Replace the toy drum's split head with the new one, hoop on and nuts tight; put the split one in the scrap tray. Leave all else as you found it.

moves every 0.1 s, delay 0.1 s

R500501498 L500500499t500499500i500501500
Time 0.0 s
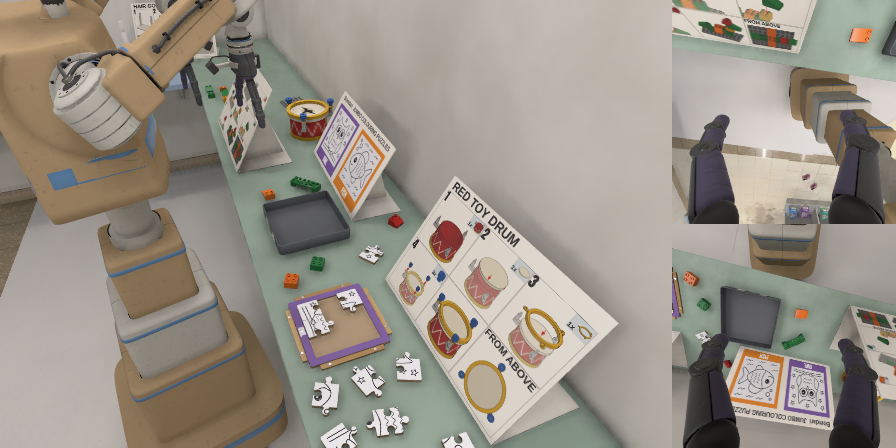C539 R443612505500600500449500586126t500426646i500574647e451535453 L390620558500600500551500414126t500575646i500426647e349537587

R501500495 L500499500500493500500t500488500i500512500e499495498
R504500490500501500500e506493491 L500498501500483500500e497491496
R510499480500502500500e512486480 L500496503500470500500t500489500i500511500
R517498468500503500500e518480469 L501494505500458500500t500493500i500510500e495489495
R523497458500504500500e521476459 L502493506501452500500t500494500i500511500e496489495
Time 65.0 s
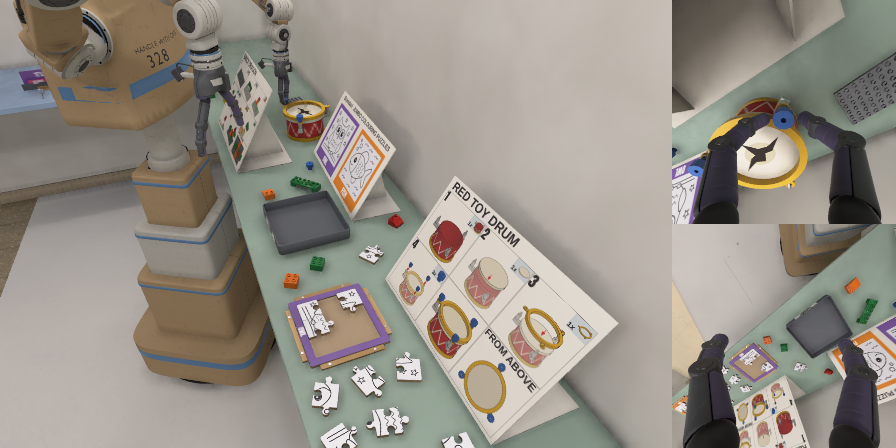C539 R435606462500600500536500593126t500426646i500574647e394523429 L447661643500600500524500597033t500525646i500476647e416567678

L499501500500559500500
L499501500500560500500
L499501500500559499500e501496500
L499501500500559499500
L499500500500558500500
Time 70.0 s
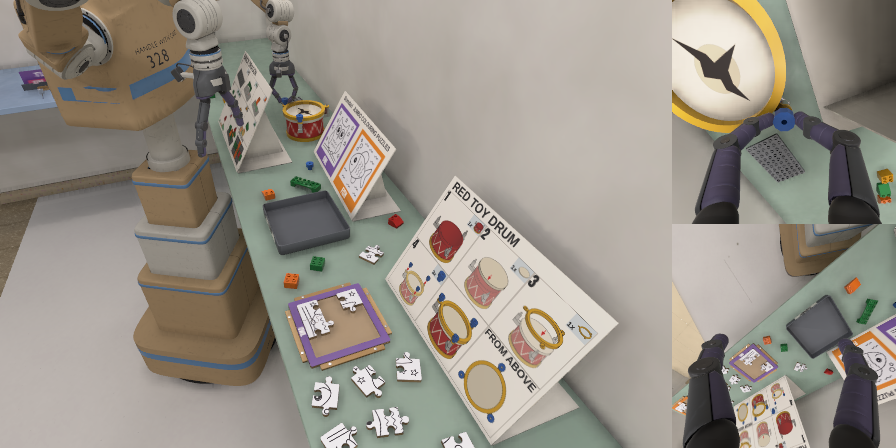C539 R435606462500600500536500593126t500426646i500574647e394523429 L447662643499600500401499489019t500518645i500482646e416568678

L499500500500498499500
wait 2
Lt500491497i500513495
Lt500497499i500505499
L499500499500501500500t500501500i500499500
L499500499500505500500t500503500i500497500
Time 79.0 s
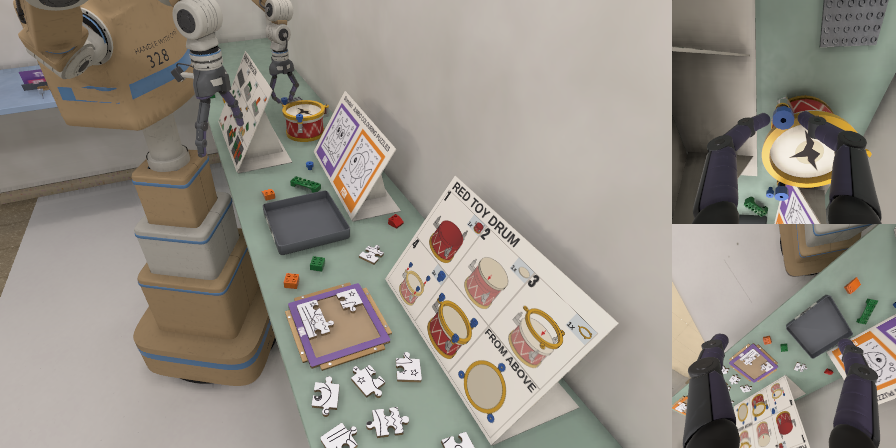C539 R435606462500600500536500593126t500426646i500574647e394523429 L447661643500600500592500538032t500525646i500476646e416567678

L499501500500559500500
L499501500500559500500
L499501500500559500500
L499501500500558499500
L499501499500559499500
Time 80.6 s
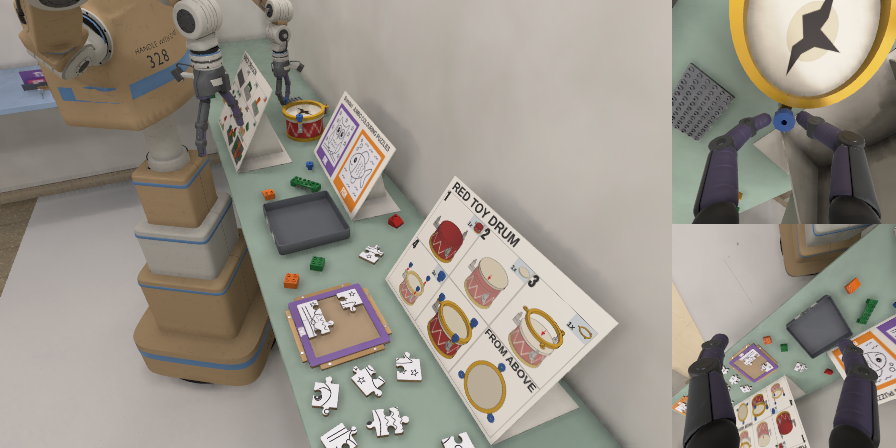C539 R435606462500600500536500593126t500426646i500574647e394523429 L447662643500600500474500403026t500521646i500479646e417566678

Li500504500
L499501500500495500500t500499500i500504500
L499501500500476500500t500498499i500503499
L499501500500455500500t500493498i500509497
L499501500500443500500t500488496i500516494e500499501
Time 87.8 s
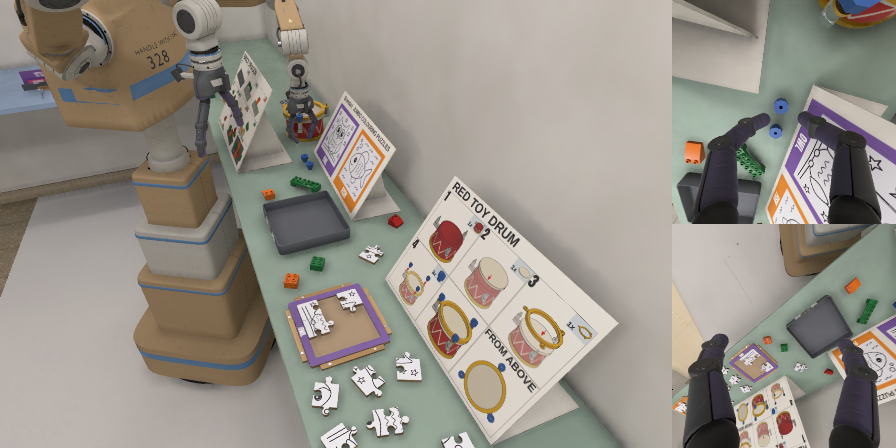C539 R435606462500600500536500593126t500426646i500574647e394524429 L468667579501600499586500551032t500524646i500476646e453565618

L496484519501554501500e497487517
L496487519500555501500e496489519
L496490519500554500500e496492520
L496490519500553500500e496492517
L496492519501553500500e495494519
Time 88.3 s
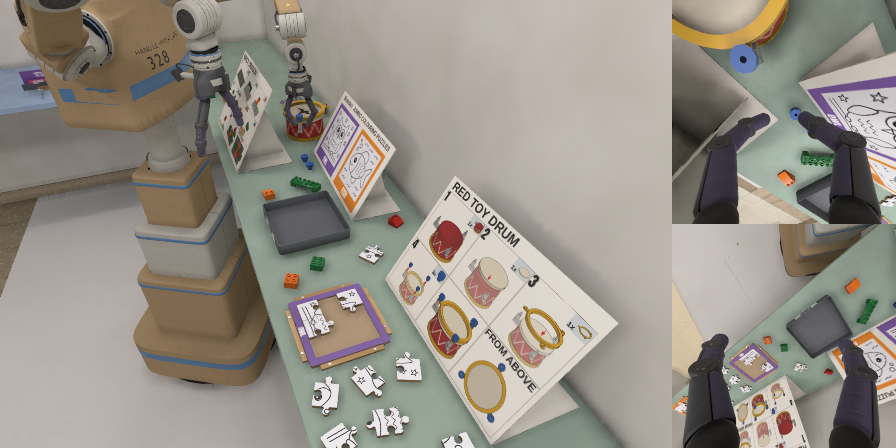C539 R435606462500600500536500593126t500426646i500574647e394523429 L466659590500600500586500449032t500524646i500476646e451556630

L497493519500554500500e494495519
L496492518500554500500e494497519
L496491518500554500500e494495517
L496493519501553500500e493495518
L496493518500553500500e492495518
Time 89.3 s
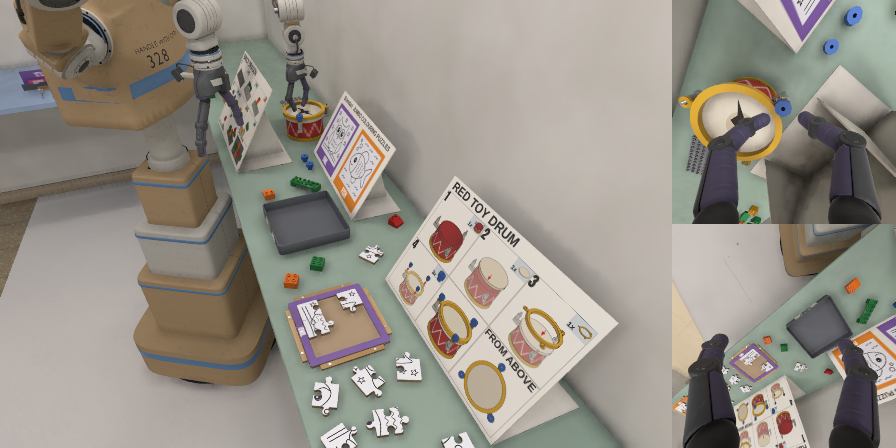C539 R435606462500600500536500593126t500426646i500574647e394523429 L463653606500600500445500417032t500524646i500476646e445554647

hold
hold
L498505501500500500500
L498510501
L499516501
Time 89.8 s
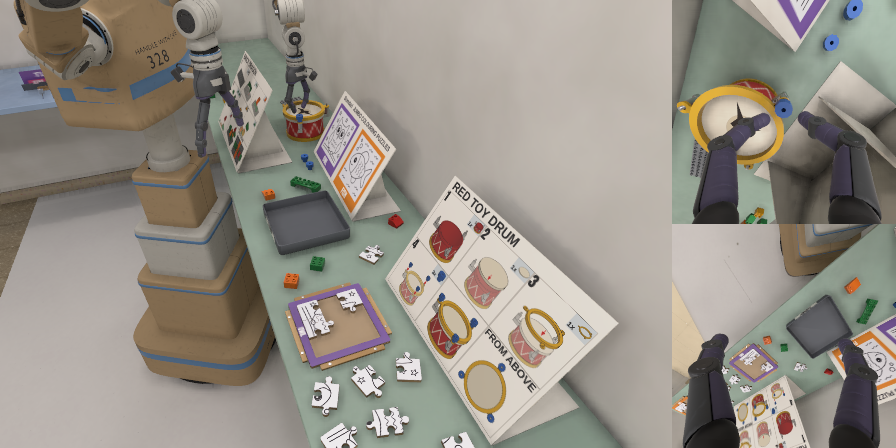C539 R435606462500600500536500593126t500426646i500574647e394523429 L463655606500600500442500418032t500524646i500476646e445556647

L499518500
L499516500
L499512501
hold
L499503500
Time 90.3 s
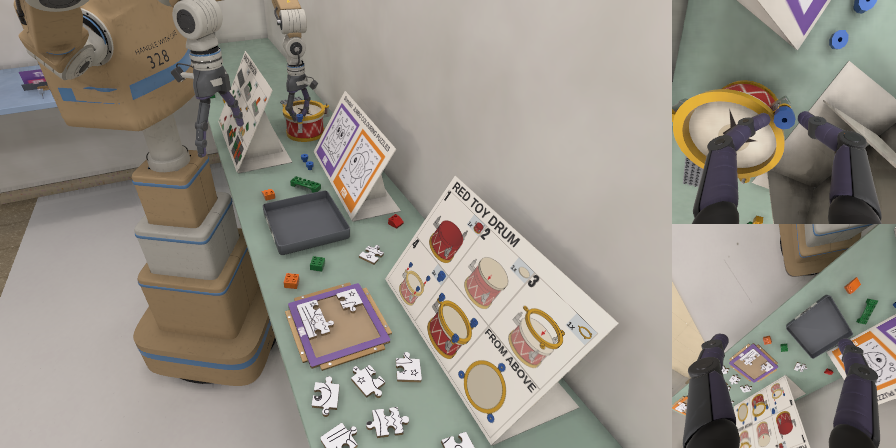C539 R435606462500600500536500593126t500426646i500574647e394523429 L463662606500600500443500418032t500524646i500476646e446560646

hold
hold
L499500500t500496500i500504500
L499499500
L499499500500499500500i500504500
Lt500496500i500504500
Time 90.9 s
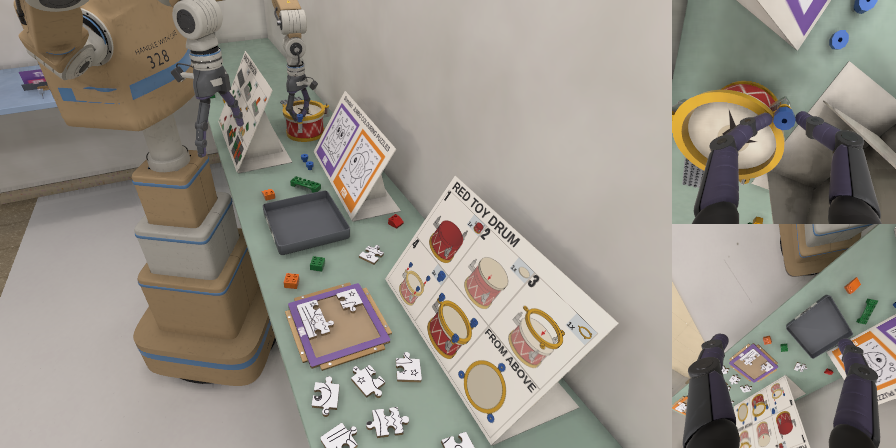C539 R435606462500600500536500593126t500426646i500574647e394523429 L463662606500600500443500418026t500521646i500479646e446560646

L499501500500499500500i500504500
L499501500500495500500t500501500i500504500
L499501500500476500500t500496499i500507498
L499501500500455500500t500489496i500516494
L499501500500443500500t500483494i500522490
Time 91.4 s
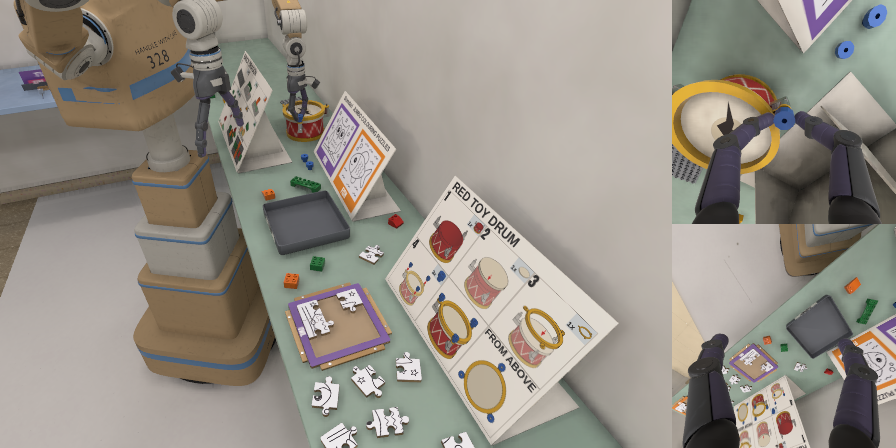C539 R435606462500600500536500593126t500426646i500574647e394523429 L463662606500600500464500407021t500520646i500482646e446561646

L499501500500441500500t500485494i500522490
Re501500501 L499500500500441500500t500484494i500523490e499504502
L499500500500442500500
L499500500500441500500
L499500500500441500500
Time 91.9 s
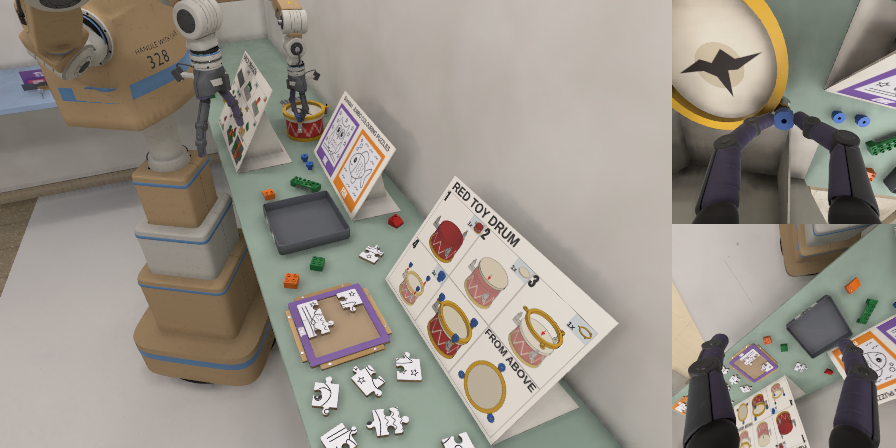C539 R435606462500600500536500593126t500426646i500574647e394524429 L463662606500600500572500430019t500518645i500483646e445565648

L499501500500441500500
L499501500500442500500e501503499
L499500500500440500500
L499500500500440500500
L499500500500441500500
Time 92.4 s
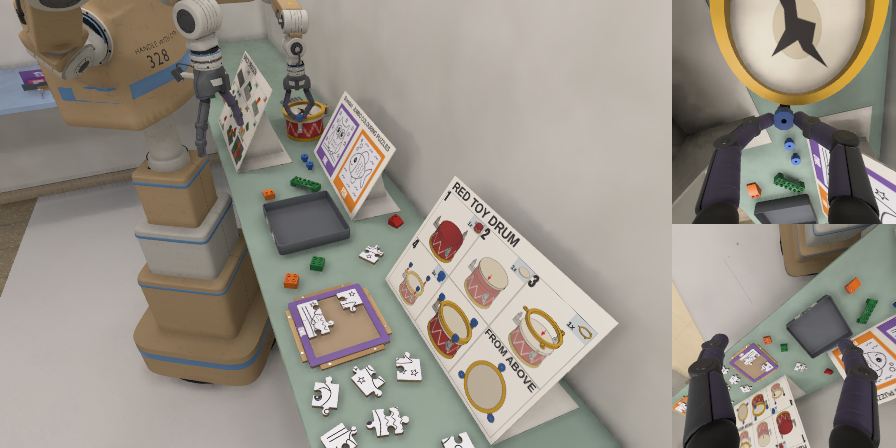C539 R435606462500600500536500593126t500426646i500574647e394523429 L463662606500600500596500529019t500518646i500483646e444568649

L499500500500441500500
L499501500500442500500
L499501500500440500500e502497497
L499500500500440501500
L499500500500441500500
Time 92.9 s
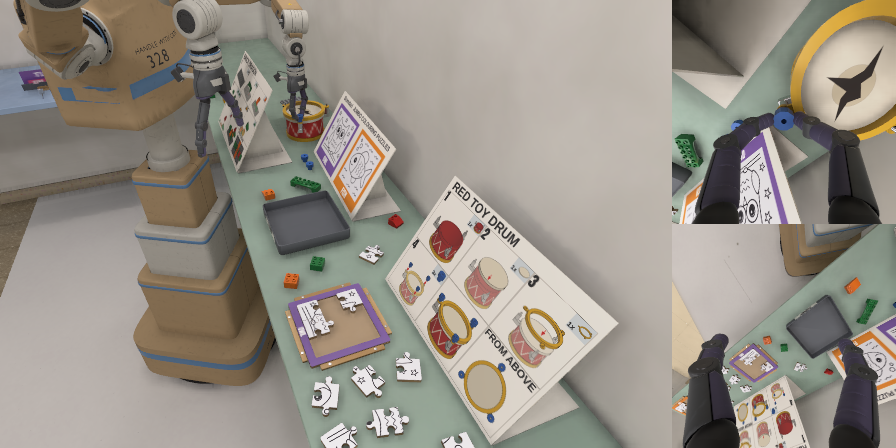C539 R435606462500600500536500593126t500426646i500574647e394523429 L463662606500600500530500595019t500518646i500482646e444570650

L499501500500441500500e500500500
L499500500500441500500e501494499
L499500501500441500500
L499501500500441500500
L499501500500440500500e500497500
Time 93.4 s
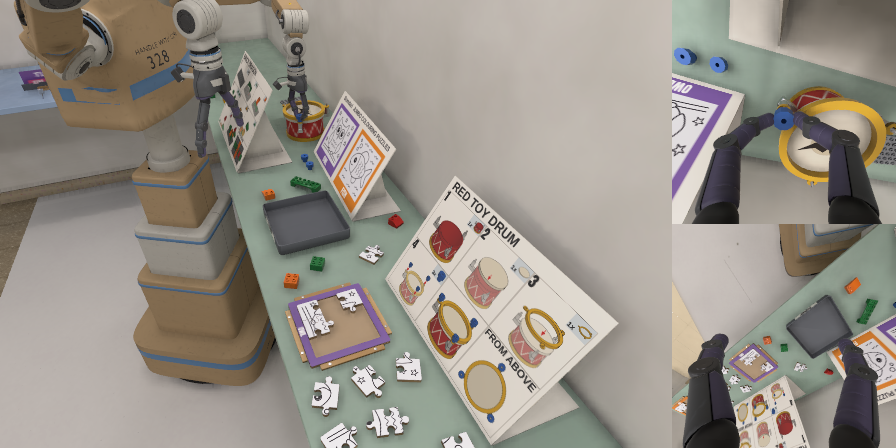C539 R435606462500600500536500593126t500426646i500574647e394524429 L463662606500600500431500572019t500518646i500482646e444569649

L499500500500445500500
L499500500500464500500
hold
hold
L499500501500500499500
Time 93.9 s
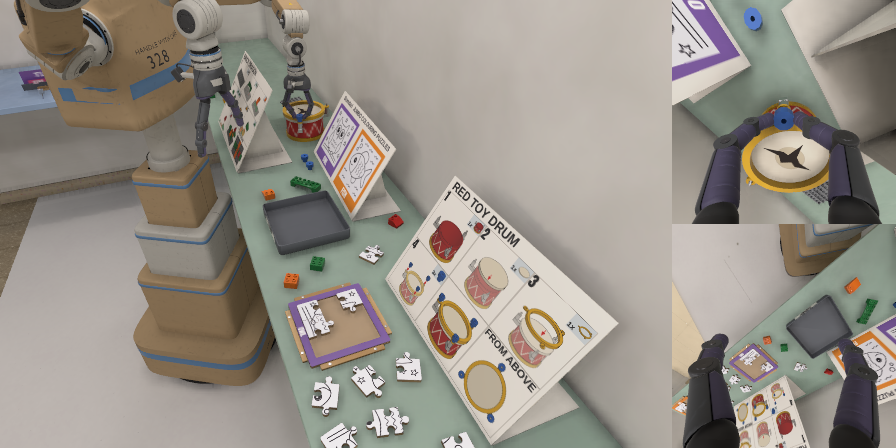C539 R435606462500600500536500593126t500426646i500574647e394524429 L463662606500600500401500517019t500518646i500482646e444570649

hold
L499501500
L499501500t500488495i500518493
Lt500496499i500506498
Lt500501500i500499500
L499500500500501500500t500503500i500497500
L499500500500505500500t500505500i500496500
L499499500500524500500
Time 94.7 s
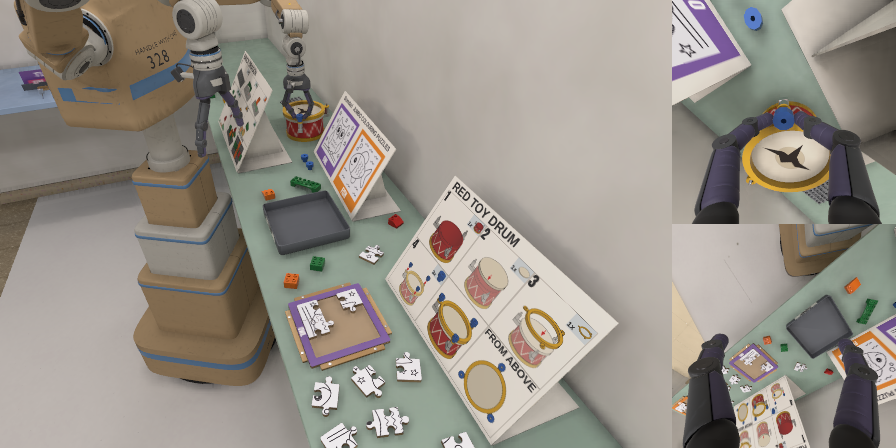C539 R435606462500600500536500593126t500426646i500574647e394524429 L463661606500600500402500517023t500520646i500480646e444570650

L499499500500545500500i500497500e502492497
L499500500500556500500t500502500
L499500500500560500500i500498500
L499501500500560500500
L499501500500560500500e502492497
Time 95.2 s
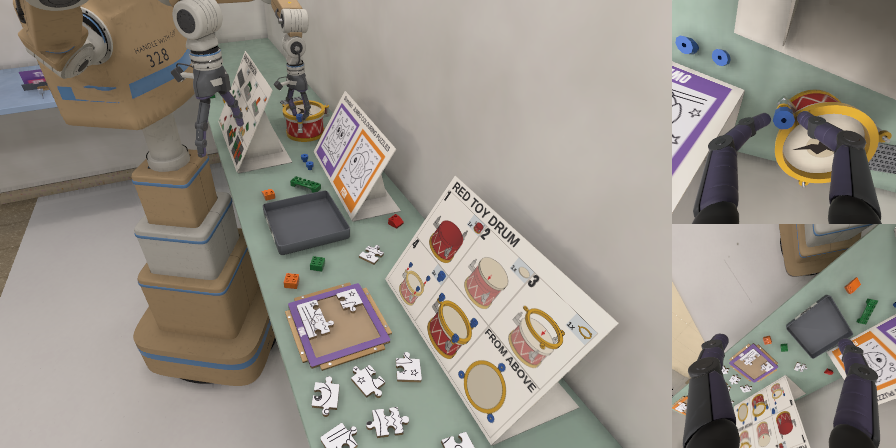C539 R435606462500600500536500593126t500426646i500574647e394523428 L463661606500600500450500587032t500525646i500476646e444567649

L499501501500558500500
L499500500500558500500
L499500500500560500500
L499501500500560500500e502491496
L499501500500560500500
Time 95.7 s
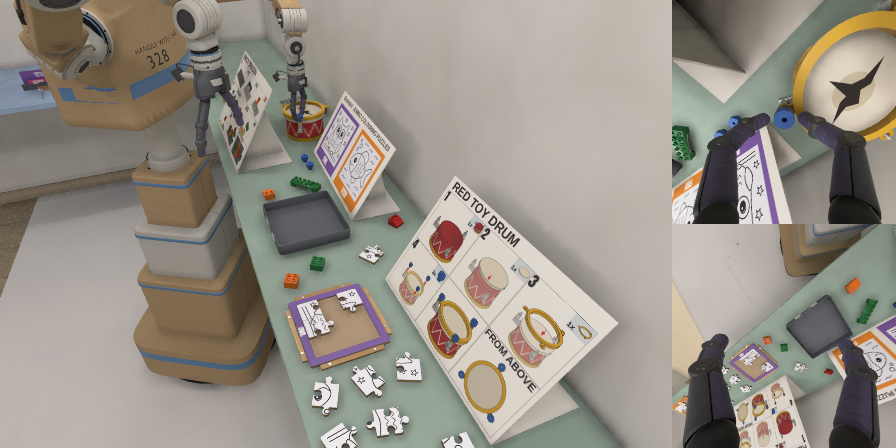C539 R435606462500600500536500593126t500426646i500574647e394523429 L463661606500600500551500586033t500525646i500476646e445563648

L499500500500559500500
L499501500500559500500
L499501500500559499500
L499501500500560499500
L499500500500560500500
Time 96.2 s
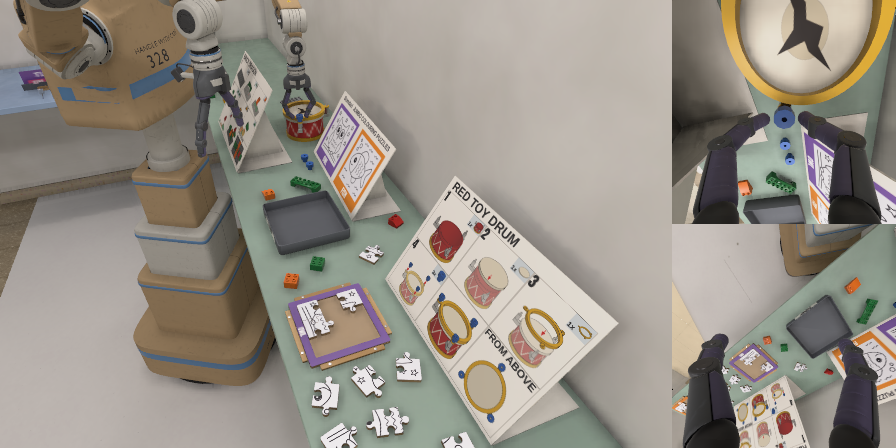C539 R435606462500600500536500593126t500426646i500574647e394523429 L463661606500600500600500507033t500525646i500476646e446561646

L499501500500560500500e500501500
L499501500500560500500
L499501501500558500500
L499500500500558500500e500502500
L499501500500559500500
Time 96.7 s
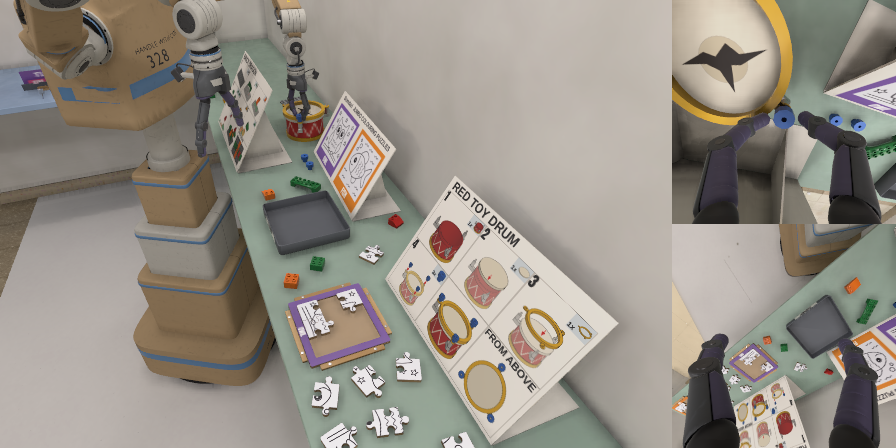C539 R435606462500600500536500593126t500426646i500574647e394523429 L463661606500600500544500410033t500525646i500476646e446560646

L499502501500559500500
L499502500500561500500e500503500
L499502500500556500500
L499502501499535500500
hold
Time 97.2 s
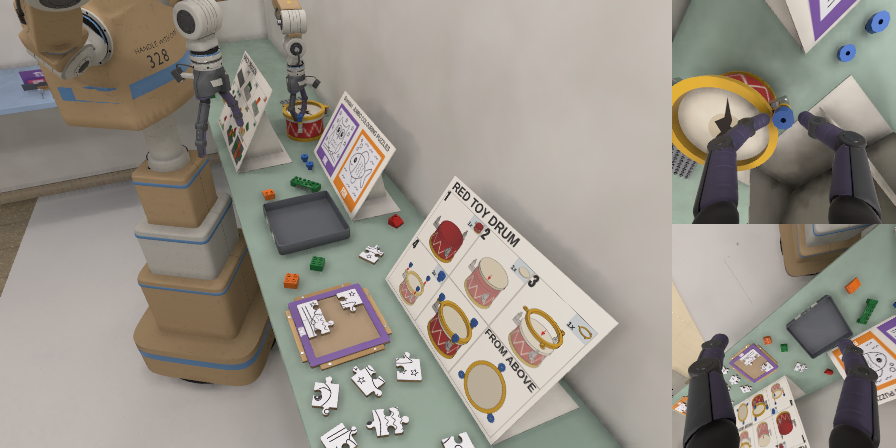C539 R435606462500600500536500593126t500426646i500574647e394523429 L463662606500600501452500412033t500525646i500476646e446561646

L499501500500502500500
hold
hold
Lt500495500i500505500
hold
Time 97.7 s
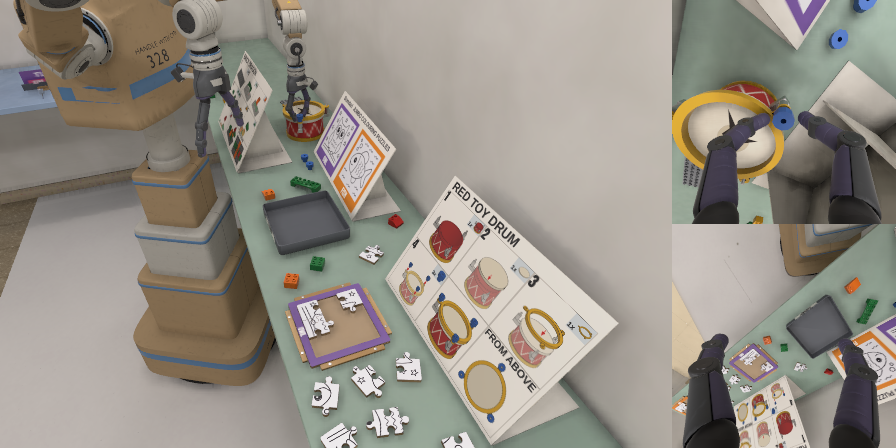C539 R435606462500600500536500593126t500426646i500574647e394523429 L463662606500600500442500418033t500525646i500476646e446561646

L499501500500499499500
Lt500495500i500505500
L499500501500499500500i500505500
L499500501500495500500t500498499i500504499
L500501500500476500500t500494497i500511496
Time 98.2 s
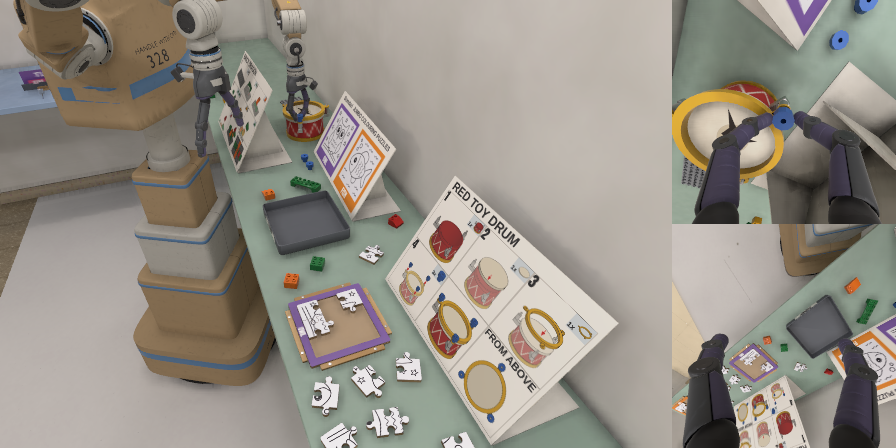C539 R435606462500600500536500593126t500426646i500574647e394523429 L463662606500600500443500418022t500519646i500480647e446561646

L499501500500455500500t500488495i500517493
L499500500500443500500t500487495i500518493
L499500500500441500500t500487495
L499500500500440500500i500518493
L499500500500441500500e499503502
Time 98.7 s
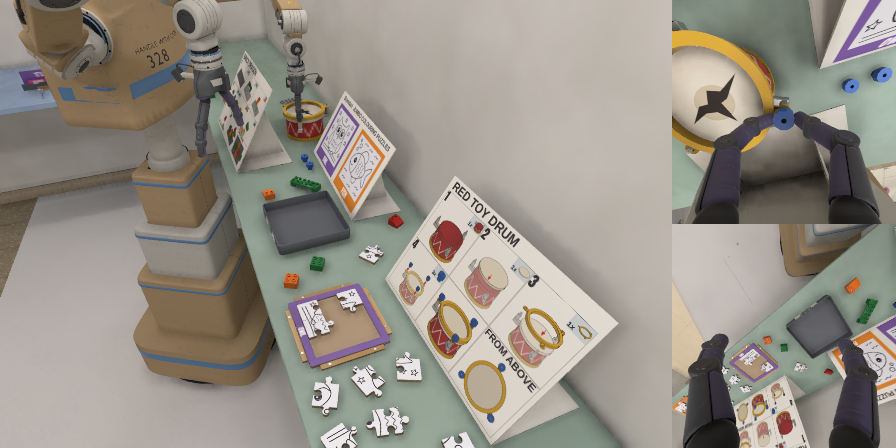C539 R435606462500600500536500593126t500426646i500574647e394523429 L463662606500600500516500401019t500518645i500482646e445564648

L499500500500440500500
L499501500500441500500
L499501500500441500500
L499500501500440500500
L499500500500440500500e500503500
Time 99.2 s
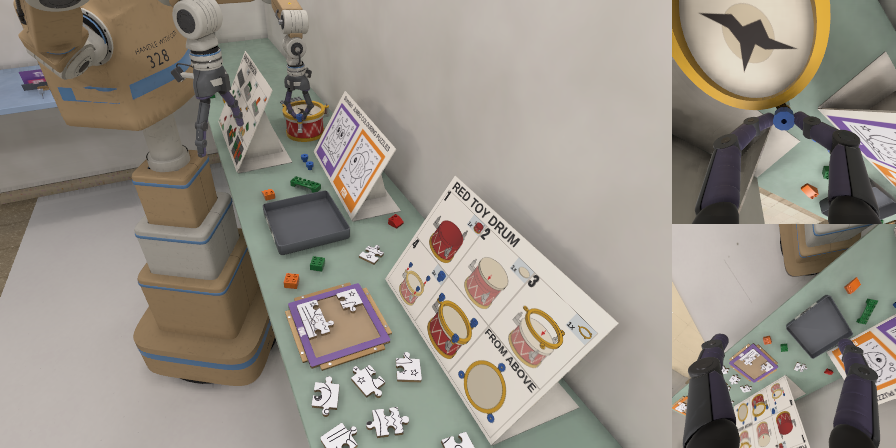C539 R435606462500600500536500593126t500426646i500574647e394523429 L463662606500600500594500466019t500518645i500482646e444568649

L499500500501441500500
L499500500500441500500
L499501500500440500500e500503500
L499500500500441500500e501497499
L499500500500441500500
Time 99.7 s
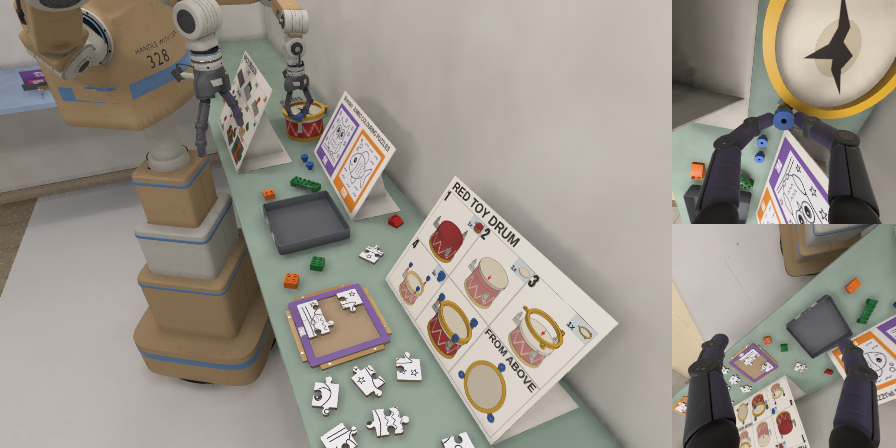C539 R435606462500600500536500593126t500426646i500574647e394524429 L463662606500600500568500574019t500518645i500482646e444569650

L499500500500440500500
L499501500500440500500e501499498
L499500500500440500500
L499500500500441500500e500498500
L499500500500441500500e500499500
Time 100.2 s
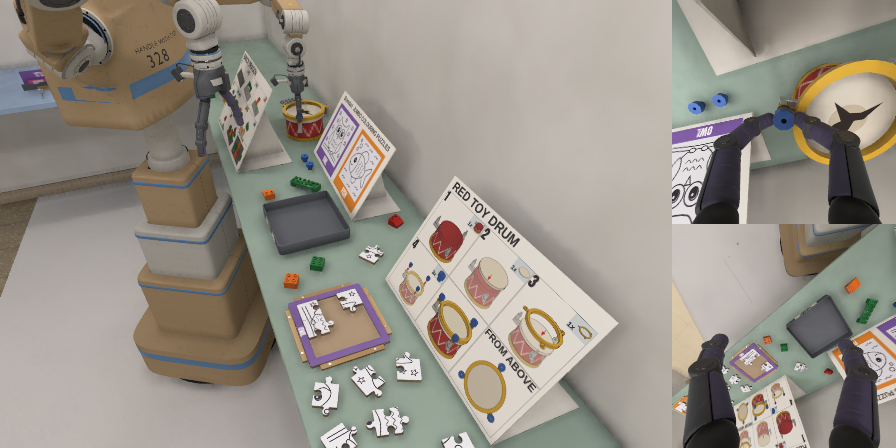C539 R435606462500600500536500593126t500426646i500574647e394523429 L463662606500600500467500594019t500518645i500482646e444570650

L499500500500441500500e501496499
L499500500500440500500
L499500500500444500500
L499500500500464500500
L499500500500487500500
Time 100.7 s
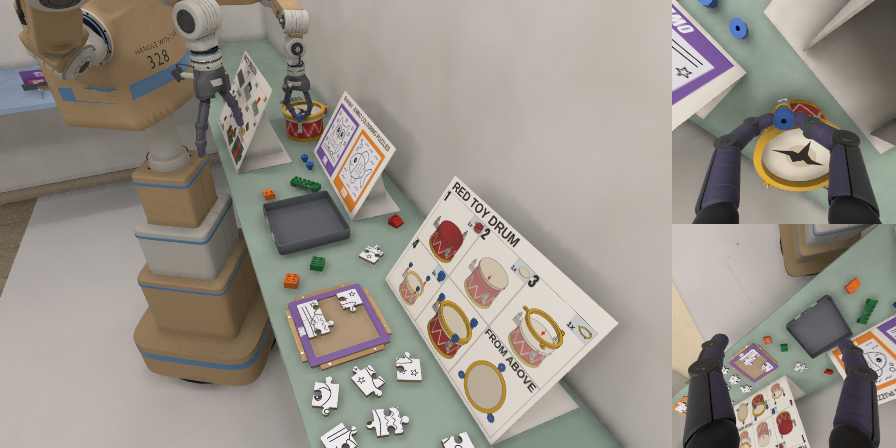C539 R435606462500600500536500593126t500426646i500574647e394523429 L463662606500600500404500528019t500518645i500482646e444571650

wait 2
Lt500494498i500509497
Lt500501500i500501500
L499500500500501500500t500502500i500498500
L499500500500505500500t500504500i500496500
L499499500500525500500t500504500i500496500e501493499
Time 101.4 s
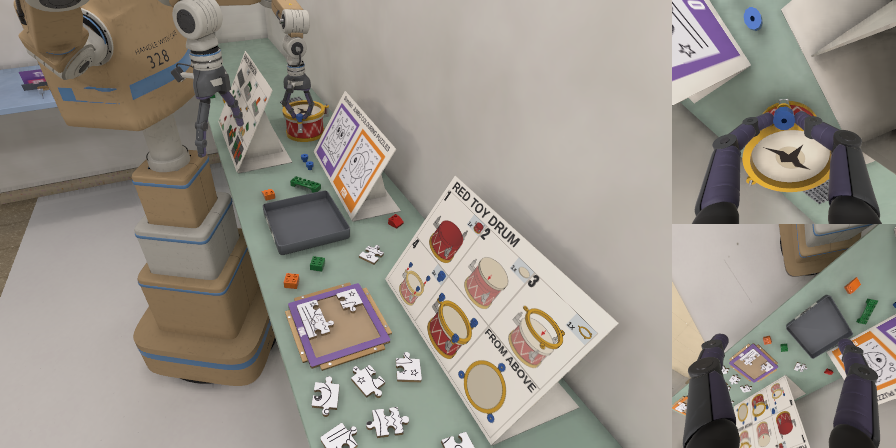C539 R435606462500600500536500593126t500426646i500574647e394523429 L463661606500600500402500518023t500520646i500480647e444571650

L499499500500546500500
L499499500500557499500i500497500
L499500500500559500500t500501500
L499501501500559500500e502492497
L500501500500560500500t500501500
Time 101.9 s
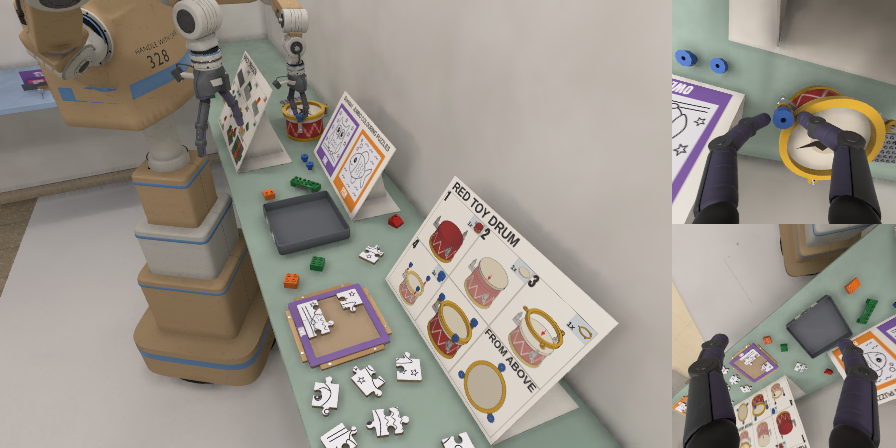C539 R435606462500600500536500593126t500426646i500574647e394523429 L463661606500600500459500591032t500524646i500476647e444567649

L499501500500560500500
L498501501500559500500
L499500500500561500500e502491497
L499501500500560500500
L499501500500559500500
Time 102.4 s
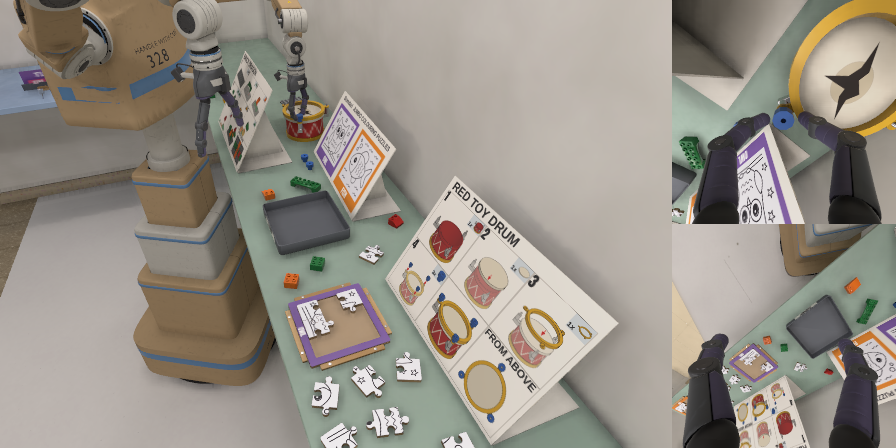C539 R435607462500600500536500593126t500426646i500574647e394523428 L463661606500600500553500585033t500525646i500476647e445565648

L499500500500559500500
L499501500500561500500e502491496
L499501500500561500500
L499500500500559499500
L499501500500559500500e500501501
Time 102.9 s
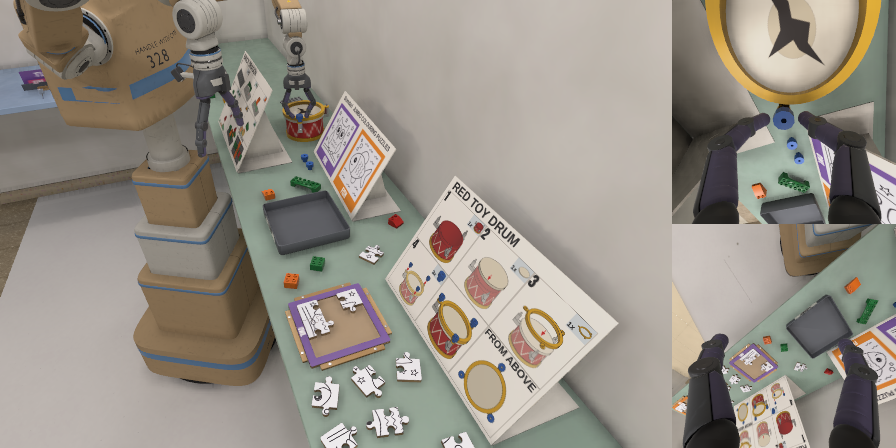C539 R435606462500600500536500593126t500426646i500574647e394523429 L463661606500600500598500483033t500525646i500476647e446560646

L499501500500559500500
L499501501500560500500
L499500500500560500500e500500501
L499501500500560500500
L499502500500559500500
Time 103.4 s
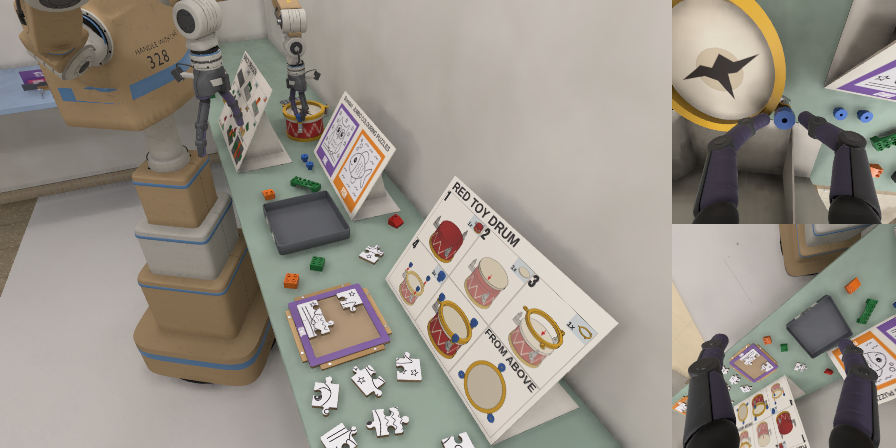C539 R435606462500600500536500593126t500426646i500574647e394523429 L463661606500600500541500409033t500525646i500476647e446561646

L499502500500560500500e500500501
L499501500499559500500
L499502501500556500500
L500501500500535500500
L499501500500514500500
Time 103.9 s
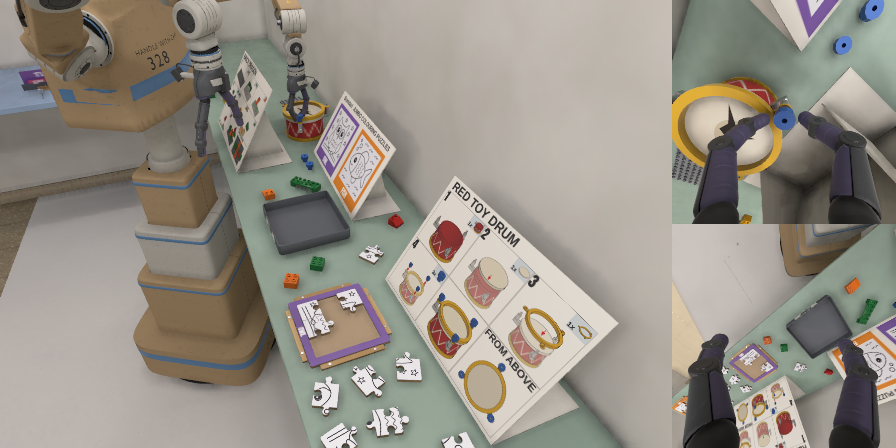C539 R435606462500600500536500593126t500426646i500574647e394524429 L463662606500600500444500417033t500525646i500476647e446561646

hold
hold
Lt500496500i500505500
L500501500500499500500
Lt500496500i500505500
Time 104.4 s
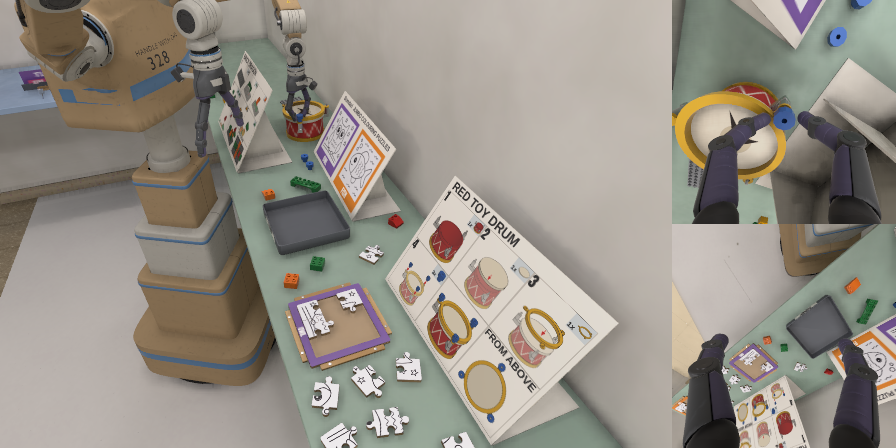C539 R435606462500600500536500593126t500426646i500574647e394524429 L463662606500600500440500420029t500523646i500478647e446560646

L499501499500499500500t500496500i500505500
Lt500501500i500502500
L499501500500495500500t500497499i500506498
L499501500500475500500t500492497i500513495
L499501500500454500500t500487495i500519492
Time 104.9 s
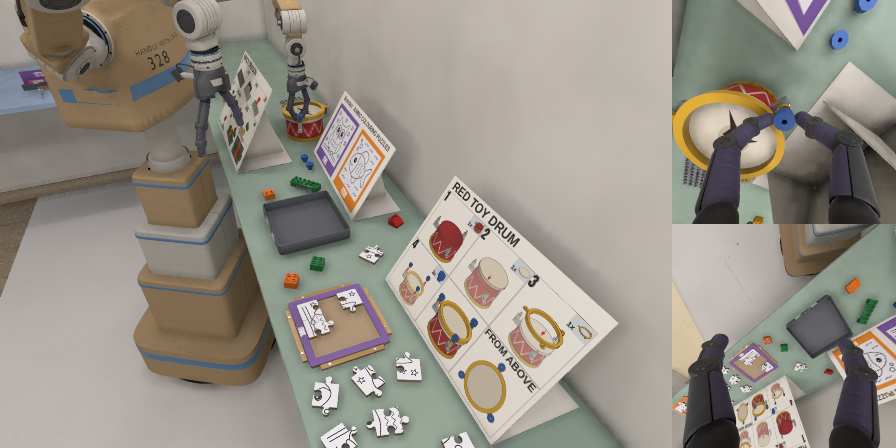C539 R435606462500600500536500593126t500426646i500574647e394524429 L463662606500600500446500416022t500520646i500482646e446561646

L499501500500443499500
L499500500500440499500t500488496i500518493
L499500500500441500500
L499500500500440500500e499504502
L499500500500440500500
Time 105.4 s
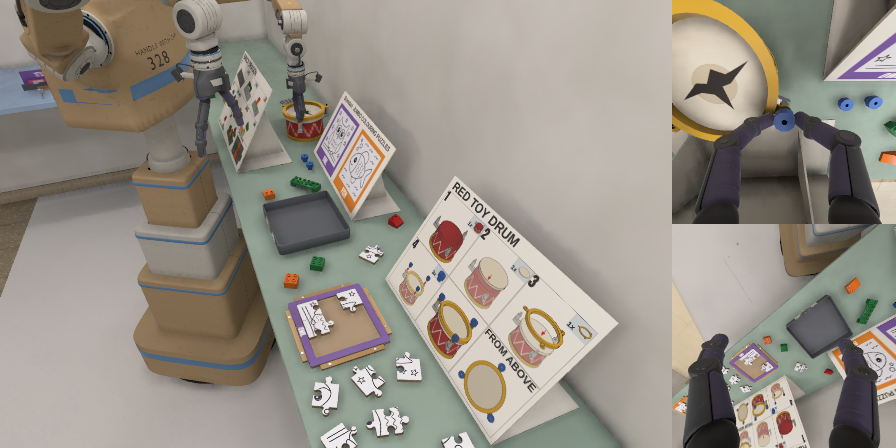C539 R435606462500600500536500593126t500426646i500574647e394524429 L463662606500600500552500415019t500519645i500483646e445565648

L499500500500440500500
L499501500500439500500
L499501500500440500500e499504502
L499500500500440500500
L499500500500440500500
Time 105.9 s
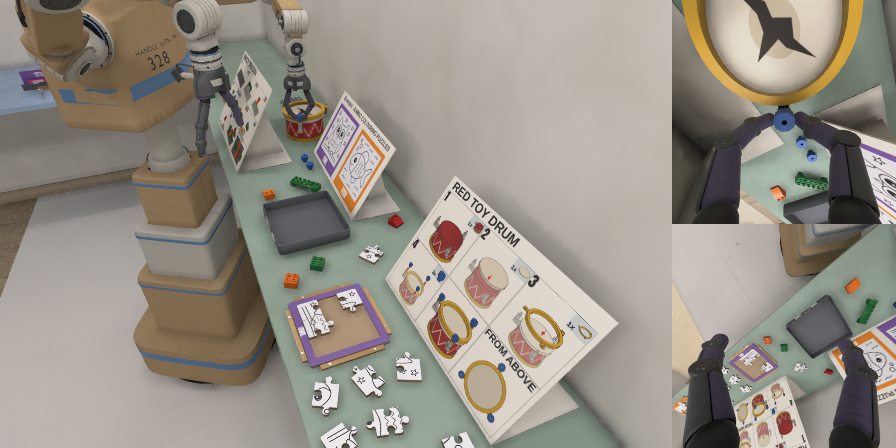C539 R435607462500600500536500593126t500426646i500574647e393525429 L463662606500600500600500507019t500519645i500483646e444568649

L499501500500441500500
L499501500500441500500
L499500500500440500500e501498498
L499500501500441500500e502494497
L499500501500440500500
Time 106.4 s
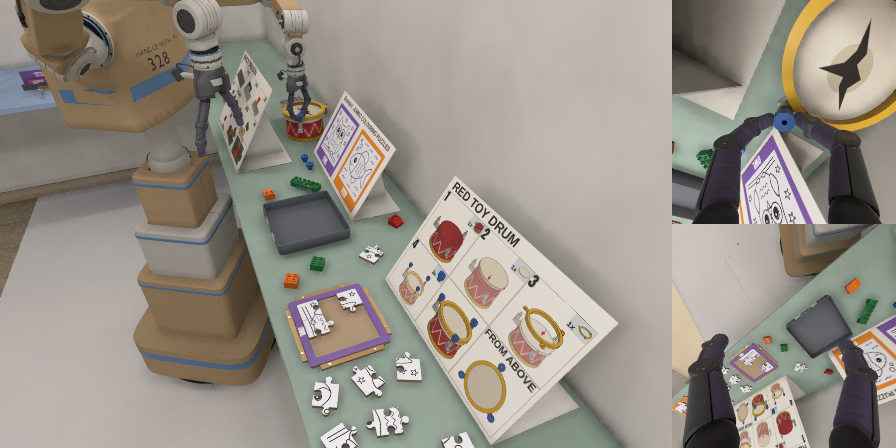C539 R435606462500600500536500593126t500426646i500574647e394524429 L463662606500600500542500591019t500519645i500483646e444569649

L499501500500440500500e500501500
L499501500500441500500e500497500
L499500500500440500500
L499500500500440500500
L499501500499441500500e501497499
